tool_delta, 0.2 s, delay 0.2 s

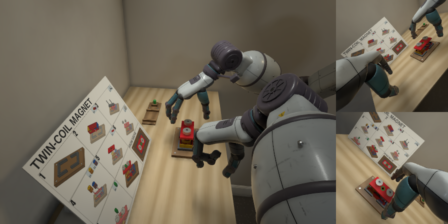R 80 463 698, -1 100 0, -99 -1 -13, 109, tips 21 -8 153, 33 120 156, 9 123 154. L 115 416 403, -1 100 0, 90 1 -43, 29, tips 22 -24 154, 22 -92 155, 9 -54 92. Base. Camera 570, 0 54 84, 100 0 0

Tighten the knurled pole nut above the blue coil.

R500500504500500500470t500518500i500487499m500482500 L500500500500500500501t500500500i500500500m500499500 B500500500
